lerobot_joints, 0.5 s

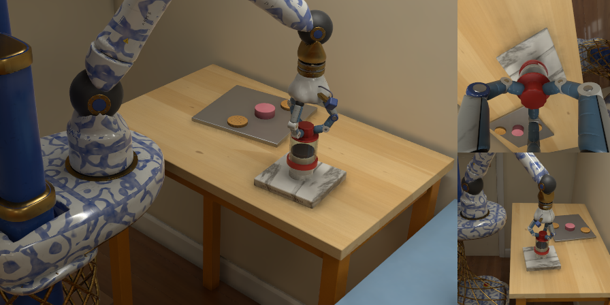R joints 34 25 -8 100 4 56 -172, 409 -295 136, -1 1 -100, -62 78 1, 32, tips 0 -24 132, 21 12 132, -21 12 132. Torso joints 545. Base. Camera -833 -1160 983, 64 57 -52, 67 -74 2
{"j1.pos": 33.9, "j2.pos": 25.1, "j3.pos": -8.1, "j4.pos": 100.3, "j5.pos": 4.3, "j6.pos": 55.5, "j7.pos": -172.2, "grip.pos": 23, "thumb_x.pos": 0.0, "thumb_y.pos": -24.4, "thumb_z.pos": 131.8, "index_x.pos": 20.6, "index_y.pos": 11.8, "index_z.pos": 131.9, "middle_x.pos": -20.9, "middle_y.pos": 11.8, "middle_z.pos": 132.0, "t1.pos": 544.9, "forward.pos": 0.0, "left.pos": 0.0, "turn_left.pos": 0.0}

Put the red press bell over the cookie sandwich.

{"j1.pos": 35.8, "j2.pos": 27.2, "j3.pos": -5.5, "j4.pos": 102.2, "j5.pos": 3.4, "j6.pos": 51.3, "j7.pos": -171.4, "grip.pos": 12, "thumb_x.pos": 0.0, "thumb_y.pos": -18.4, "thumb_z.pos": 128.6, "index_x.pos": 10.9, "index_y.pos": 6.9, "index_z.pos": 126.9, "middle_x.pos": -11.2, "middle_y.pos": 6.6, "middle_z.pos": 126.9, "t1.pos": 544.1, "forward.pos": 0.0, "left.pos": 0.0, "turn_left.pos": 0.0}
